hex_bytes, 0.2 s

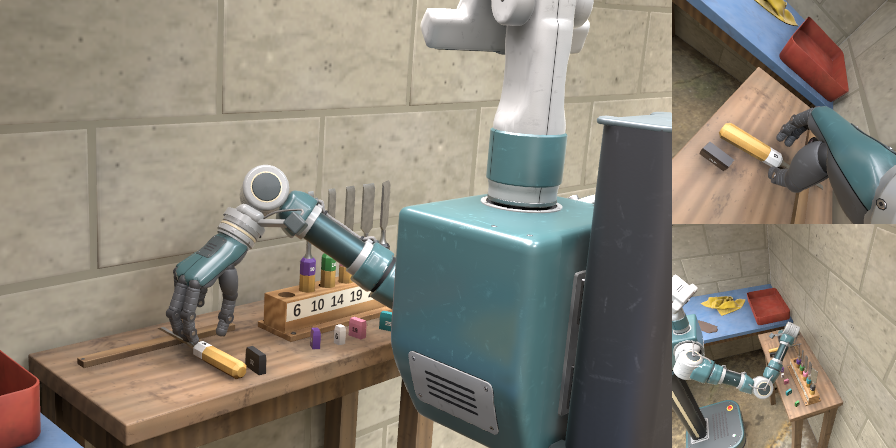R -165 457 1196, -2 100 -2, -74 -3 -67, 38, tips 15 20 125, 24 73 126, 7 73 126, -10 40 66, -21 39 59. Base. Camera 502, 1 24 97, 100 -5 0

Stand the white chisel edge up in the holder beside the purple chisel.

7FF80181E8008008009A2800800800800800800800800800800800800800800800800800800
